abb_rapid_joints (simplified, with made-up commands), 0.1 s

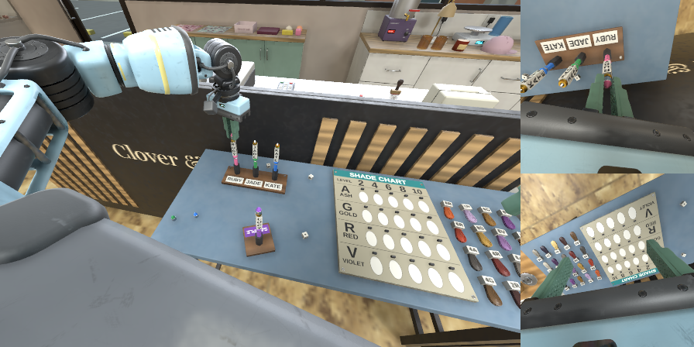R joints 130 58 -83 114 -69 108 -120, 398 -280 1180, 0 0 -100, 0 100 0, 110. L joints 123 42 -107 81 -78 84 -154, 565 295 1034, 1 0 -100, 19 98 0, 12. Torso joints 468. Base. Head 22 47. Camera 146 30 1387, 63 26 -73, 38 -92 0
T_ROB_R: MoveAbsJ [129.7,57.5,-83.3,113.7,-69.1,107.5,-119.9], v10, fine, tool0;
T_ROB_R: g_MoveTo 110.0;
T_ROB_L: MoveAbsJ [122.8,42.3,-107.1,80.9,-78.4,84.0,-154.4], v10, fine, tool0;
T_ROB_L: g_MoveTo 11.9;
Set_torso [468.4];
Set_base [0.0,0.0,0.0];
Set_head [22.4,47.3];

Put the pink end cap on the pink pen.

T_ROB_L: MoveAbsJ [122.8,42.3,-107.5,80.7,-78.0,83.9,-131.2], v30, fine, tool0;
T_ROB_L: g_MoveTo 26.9;
